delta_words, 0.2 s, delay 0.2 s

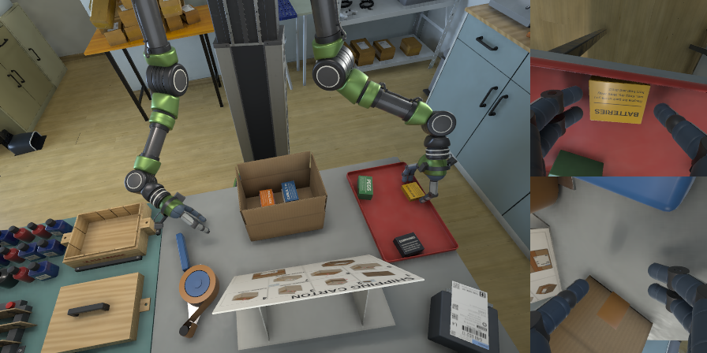R -291 773 407, 61 77 -19, -48 55 68, 60, tips 0 -40 146, 12 38 147, -12 38 146. L 427 797 518, -14 99 -3, 22 0 -98, 73, tips 0 45 145, 12 -44 146, -12 -44 146. Base. Camera 1611, -8 79 61, 99 11 0

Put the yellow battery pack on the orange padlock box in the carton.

R right 0 tipaway 0 open 1t500500500i500501500 L down 11 tipaway 0 close 11t500494500i500506500m500506500 B500500500
